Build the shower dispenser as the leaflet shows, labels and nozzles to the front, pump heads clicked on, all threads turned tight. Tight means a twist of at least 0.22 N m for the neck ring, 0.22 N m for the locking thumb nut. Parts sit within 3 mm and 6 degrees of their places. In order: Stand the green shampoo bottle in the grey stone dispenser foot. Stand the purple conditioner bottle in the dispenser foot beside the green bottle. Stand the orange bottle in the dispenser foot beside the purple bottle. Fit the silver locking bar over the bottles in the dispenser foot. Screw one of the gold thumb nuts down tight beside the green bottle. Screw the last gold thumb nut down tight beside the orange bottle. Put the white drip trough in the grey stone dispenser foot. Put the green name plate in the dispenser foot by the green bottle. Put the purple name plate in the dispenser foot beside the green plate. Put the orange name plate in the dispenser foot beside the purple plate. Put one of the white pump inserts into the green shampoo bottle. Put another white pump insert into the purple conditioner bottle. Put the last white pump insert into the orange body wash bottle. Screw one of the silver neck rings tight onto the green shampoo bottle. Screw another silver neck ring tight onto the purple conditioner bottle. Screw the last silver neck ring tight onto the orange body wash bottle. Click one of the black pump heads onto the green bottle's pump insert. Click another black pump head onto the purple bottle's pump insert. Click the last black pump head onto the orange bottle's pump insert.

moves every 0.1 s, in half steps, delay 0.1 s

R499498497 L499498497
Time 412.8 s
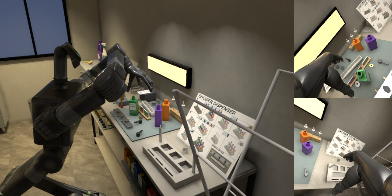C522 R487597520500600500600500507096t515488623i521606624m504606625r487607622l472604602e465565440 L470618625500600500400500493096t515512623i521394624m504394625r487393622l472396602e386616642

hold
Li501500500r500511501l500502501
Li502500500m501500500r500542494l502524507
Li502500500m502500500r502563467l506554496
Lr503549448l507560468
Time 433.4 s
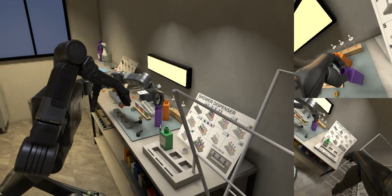C522 R466577424500600500586500551096t515488623i521606624m504606625r487607622l472604602e424592373 L514645577500600500430500429016t517467623i523436625m504436624r490460561l479461556e446610619

L497470501t501473488i498518493m501515493r500499497l500500498
Lt500476491i498515495m501513495l500499498
L500492500t500480492i498512496m500511495r500499498l500499498
Lt500482493m500510496r500499498l500499498
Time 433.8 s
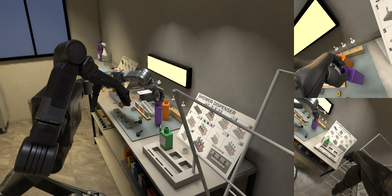C522 R466577424500600500586500551096t515488623i521606624m504606625r487607622l472604602e424592373 L514641577500600500430500429017t516468624i524436625m506436625r490459558l479460553e446609618

Lt500484495i498510497m500508497
L494496500501502498500r500499499l500499499
L484490490501512498500t500482494m500509496r499498499
L474482476500524500500
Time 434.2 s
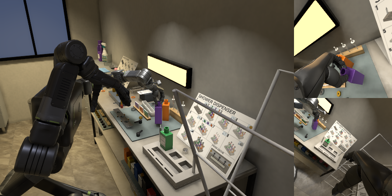C522 R466577424500600500586500551096t515488623i521606624m504606625r487607622l472604602e424592373 L513640576500600500429501430018t515469624i523437625m506436625r490458556l478459551e446608619

L467476468500532500500e487486513
L463474466500534500500t502480493i499510497
L463474466499536502500t502479493m500510496
L464474464497536501500i498511497
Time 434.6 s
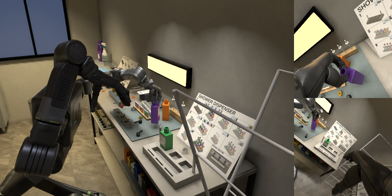C522 R466577424500600500586500551096t515488623i521606624m504606625r487607622l472604602e424592373 L507635569500600501414501448017t515469624i524437625m506436625r490457556l478459551e443606621

L462474464498536499500
L462472464500536500500
L463472466500536500500
L464474464500536500500t502481493i499510496m499509496
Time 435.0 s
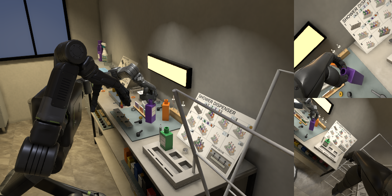C522 R466577424500600500586500551096t515488623i521606624m504606625r487607622l472604602e424592373 L499630561500600500404500473017t515469624i524437625m506436625r490457556l478459551e441605623

L464474464498536499500
L462472464497536501500
L463472466499536502500e494488504
L463474466500536500500t502478492i498511497m500510496e495486502
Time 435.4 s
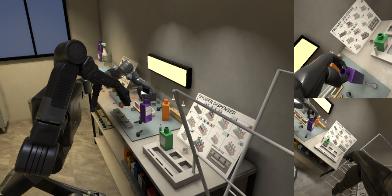C522 R466577424500600500586500551096t515488623i521606624m504606625r487607622l472604602e424592373 L492625554500600500400500499017t515469624i524437625m506436624r490457556l478459551e440603624

L466476469500532500500t502477492m500511496
L472480476500526500500
L484488484497516501500t502478492
L493496496497506501500t502480493m500511496
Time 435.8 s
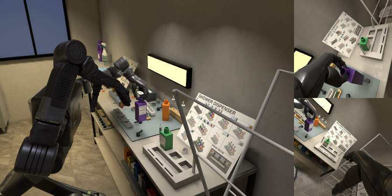C522 R466577424500600500586500551096t515488623i521606624m504606625r487607622l472604602e424592373 L485620547500600500402500521017t515468624i525437625m506436625r490457556l478459551e440601623

Lt502482494i497511497m500510496
Li498510497m500509496
Lt501484495i498509497
Lm500508497 B500493498
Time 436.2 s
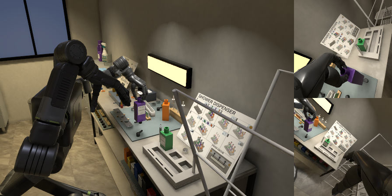C522 R466577424500600500586500551096t515488623i521606624m504606625r487607622l472604602e424592373 L485621547500600499402500522017t516469624i524437625m506436625r490457556l478459551e440601624

Lt501484495 B500481495
Lm500507497 B500468492
B500457490
B500448488
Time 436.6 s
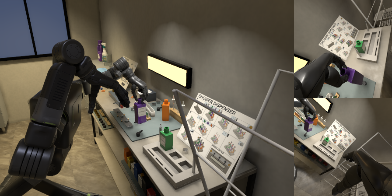C522 R465577414500600499587500550096t515488623i521606624m504606625r487607622l472604602e421592360 L487621536500600499403500524018t515469624i524437625m506436625r490457556l478459551e444601609

B500445487
B500446487
B500448487
B500455489
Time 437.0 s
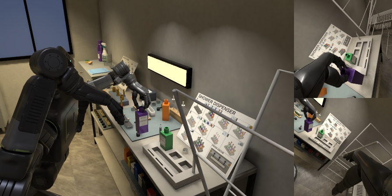C522 R463577385500600500589500546096t515488623i521606624m504606625r487607622l472604602e417592334 L489620507500600499404500527018t515469624i524437625m506436625r490457556l478459551e449601583

B500464491
B501476494
B501488497
hold
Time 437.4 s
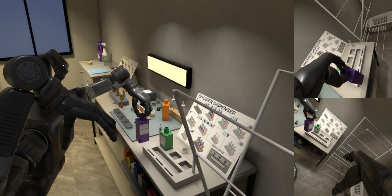C522 R461577368500600500590499544096t515488623i521606624m504606625r487607622l472604602e416592322 L491620490500600500405500530018t515469624i524437625m506436625r490457556l478459551e451602571

hold
hold
hold
hold
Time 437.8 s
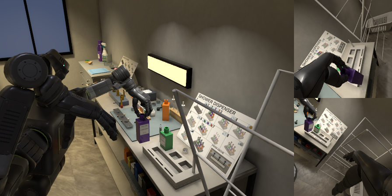C522 R462577370500600500590500544096t515488623i521606624m504606625r487607622l472604602e415592322 L491621491500600499405500530018t515469624i524437625m506436625r490457556l478459551e452601571

hold
hold
L499498504
hold
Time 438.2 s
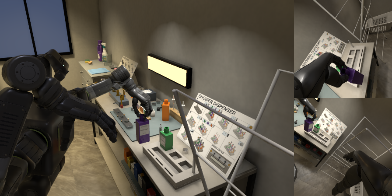C522 R462577369500600500590500544096t515488623i521606624m504606625r487607622l472604602e415592322 L491621490500600499405500530018t515469624i524437625m506436625r490457556l478459551e452601570

hold
L510502492500514500500
L520506485500526500500
L528510480498532500500
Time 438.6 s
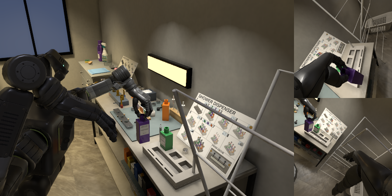C522 R461577369500600500590500544096t515488623i521606624m504606625r487607622l472604602e415592322 L492621489500600499407500536018t515469624i524437625m506436625r490457556l478459551e453603570

L528510478499536498500
L530510481499536498500
L529510483500536500500
L529510485500536500500
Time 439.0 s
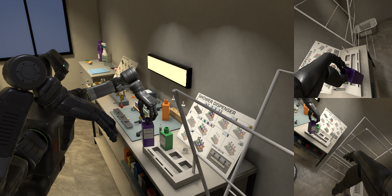C522 R462577369500600500590500544096t515488623i521606624m504606625r487607622l472604602e415592322 L499624485500600499419500558018t515469624i524437625m506436625r490457556l478459551e455607567

L529510485498536500500
L531510485499534498500
L530510487499534498500
L529508491499536498500
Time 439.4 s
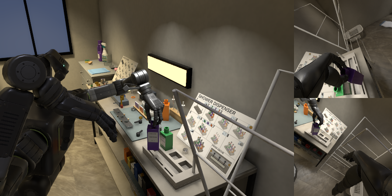C522 R462577369500600500590500544096t515488623i521606624m504606625r487607622l472604602e415592322 L506626481500600499437501578018t515469624i524437625m506436625r490457556l478459551e459610563

L529508493498536500500
L531510493500536500500
L530510495500534498500
L532510498499534498500e519502472
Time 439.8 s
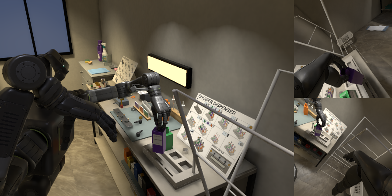C522 R462577369500600500590500544096t515488623i521606624m504606625r487607622l472604602e415592322 L513629479499600498460501592018t515469624i524437625m506436625r490457556l478459551e463613558

L532510502499536498500
L533508508500536498500
L532510510500534500500
L534510513500534500500
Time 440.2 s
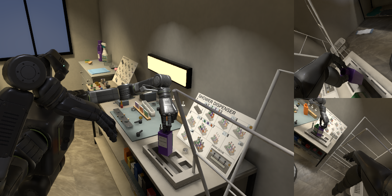C522 R462577369500600500590500544096t515488623i521606624m504606625r487607622l472604602e415592322 L520631479500600498485502599018t515469624i524437625m506436625r490457556l478459551e467613551

L534510513500536498500
L536508513500536498500
L533510515500534498500
L526514513500530498500
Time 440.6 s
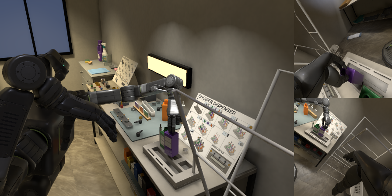C522 R462577369500600500590500544096t515488623i521606624m504606625r487607622l472604602e415592322 L528634482499600498511502599018t515469624i524437625m506436625r490457556l478459551e472612540

L520518509499524498500
L511512507
L501502504500504500500
L497498503
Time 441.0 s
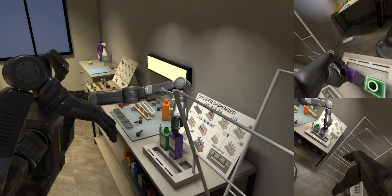C522 R462577369500600500590500544096t515488623i521606624m504606625r487607622l472604602e415592322 L532637483500600497525503597018t515469624i524437625m506436625r490457556l478459551e474611535

hold
hold
L500498500502498500500
L500500500504498501500
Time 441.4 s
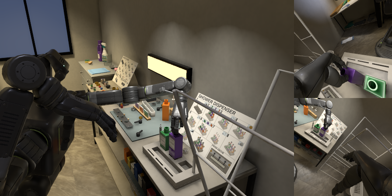C522 R462577369500600500590500544096t515488623i521606624m504606625r487607622l472604602e415592322 L532637483499600498525502597018t515469624i524437625m506436625r490457556l478459551e474611534

L498502501504498501500
L497506503
L497510503502498500500
L498510501
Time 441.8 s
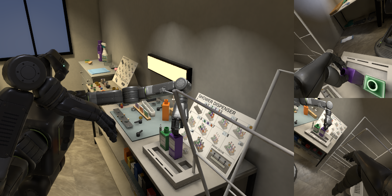C522 R462577369500600500590500544096t515488623i521606624m504606625r487607622l472604602e415592322 L532639483498600500523500597018t515469624i524437625m506436625r490457556l478459551e474611534

hold
L500500502
hold
hold
L498508501
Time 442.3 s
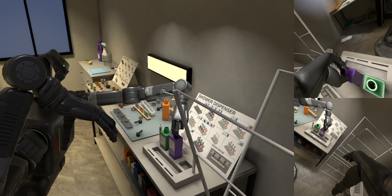C522 R462577369500600500590500544096t515488623i521606624m504606625r487607622l472604602e415592322 L532640483498600501523500597018t515469624i524437625m506436625r490457556l478459551e474612534

L498520501
L497526503
L498524501498500500500
L498514501
